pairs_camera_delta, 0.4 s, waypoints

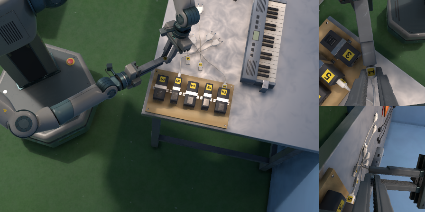R 2 -185 1671, 81 -45 38, 18 -43 -88, 7. L 30 -201 1681, -28 49 82, -56 -78 27, 19. Camera 2430, 2 -30 -95

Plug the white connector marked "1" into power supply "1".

R: position x=-5 y=+3 z=-3 rotation rx=-0.1 ry=+0.4 rz=-0.1 grip=+17 | L: position x=+0 y=+0 z=+0 rotation rx=+0.2 ry=+0.0 rz=+0.1 grip=-19
